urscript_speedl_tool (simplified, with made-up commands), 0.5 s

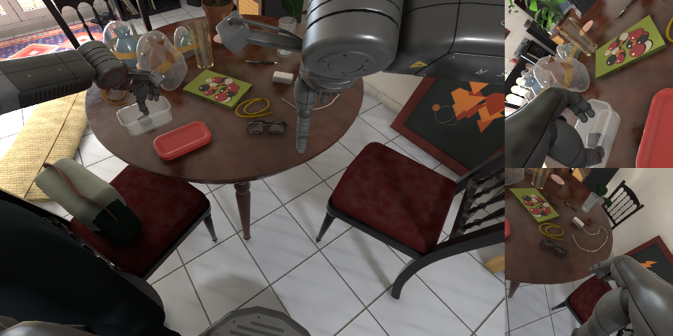R 82 280 311, 0 100 0, 22 0 98, 96, tips 15 -12 123, 21 106 124, 4 106 125, -13 107 122, -28 104 102. L -307 460 584, -12 99 7, -11 6 -99, 45, tips 15 -17 125, 24 -77 125, 7 -77 126, -10 -40 66, -21 -39 59. Camera 1326, -1 80 60, 100 2 0

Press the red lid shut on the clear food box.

right: speedl(in_tool([0.000, 0.000, 0.000, 0.00, 0.00, 0.00]), a=5)
right: rq_move(0)
right: set_thumb([0.000, 0.000, 0.000])
right: set_index([0.000, 0.000, 0.000])
right: set_middle([0.000, 0.000, 0.000])
right: set_ring([0.000, 0.000, 0.000])
right: set_little([0.000, 0.000, 0.000])
left: speedl(in_tool([0.085, 0.046, -0.014, -0.08, 0.11, -0.68]), a=5)
left: rq_move(136)
left: set_thumb([0.000, 0.000, 0.000])
left: set_index([0.000, 0.000, 0.000])
left: set_middle([0.000, 0.000, 0.000])
left: set_ring([0.000, 0.000, 0.000])
left: set_little([0.000, 0.000, 0.000])
